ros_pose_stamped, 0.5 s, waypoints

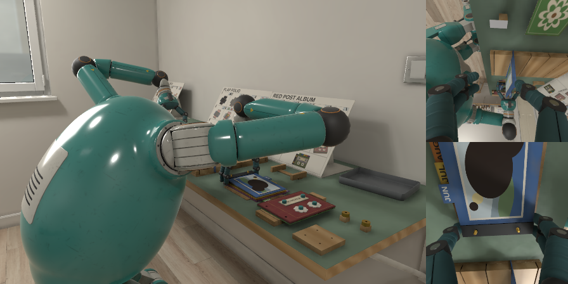R 373 -65 26, 0 6 -100, -100 4 0, 115, tips 0 -67 146, 12 65 147, -12 65 147. L 307 269 148, -3 -64 -77, 100 -4 0, 62, tips 0 40 146, 12 -39 147, -12 -39 147. Base. Camera -255 -822 378, 55 80 -24, 83 -56 0
right_pose: {position: {x: 0.3731, y: -0.0649, z: 0.0257}, orientation: {x: -0.691, y: 0.722, z: 0.020, w: 0.022}}
right_gripper: {position: 0.1152}
right_thumb: {thumb_x: 0.0000, thumb_y: -0.0671, thumb_z: 0.1459}
right_index: {index_x: 0.0115, index_y: 0.0651, index_z: 0.1470}
right_middle: {middle_x: -0.0115, middle_y: 0.0652, middle_z: 0.1467}
left_pose: {position: {x: 0.3066, y: 0.2695, z: 0.1480}, orientation: {x: 0.678, y: 0.652, z: -0.246, w: 0.235}}
left_gripper: {position: 0.0615}
left_thumb: {thumb_x: 0.0000, thumb_y: 0.0397, thumb_z: 0.1455}
left_index: {index_x: 0.0115, index_y: -0.0389, index_z: 0.1466}
left_middle: {middle_x: -0.0115, middle_y: -0.0389, middle_z: 0.1466}
base: {forward: 0.0000, left: 0.0000, turn_left: 0.000}

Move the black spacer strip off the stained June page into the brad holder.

right_pose: {position: {x: 0.3745, y: -0.0647, z: 0.0236}, orientation: {x: -0.688, y: 0.725, z: 0.014, w: 0.016}}
right_gripper: {position: 0.1003}
right_thumb: {thumb_x: 0.0000, thumb_y: -0.0586, thumb_z: 0.1479}
right_index: {index_x: 0.0115, index_y: 0.0591, index_z: 0.1482}
right_middle: {middle_x: -0.0115, middle_y: 0.0574, middle_z: 0.1486}
left_pose: {position: {x: 0.3066, y: 0.2691, z: 0.1481}, orientation: {x: 0.678, y: 0.652, z: -0.246, w: 0.235}}
left_gripper: {position: 0.0622}
left_thumb: {thumb_x: 0.0000, thumb_y: 0.0400, thumb_z: 0.1456}
left_index: {index_x: 0.0115, index_y: -0.0393, index_z: 0.1467}
left_middle: {middle_x: -0.0115, middle_y: -0.0393, middle_z: 0.1467}
base: {forward: -0.0001, left: 0.0000, turn_left: 0.000}
